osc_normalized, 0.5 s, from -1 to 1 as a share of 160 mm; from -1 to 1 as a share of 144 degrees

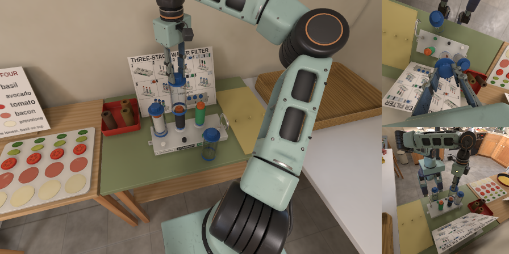R 522 23 340, 0 0 -100, -54 84 0, 36. Base. Head -15 52. Camera -7 115 714, 60 -16 -78, -26 -96 0

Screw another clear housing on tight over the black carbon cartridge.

[0.002, 0.000, -0.526, 0.000, 0.000, 0.000, 0.63, 0.000, 0.000, 0.000, 0.000, 0.000]
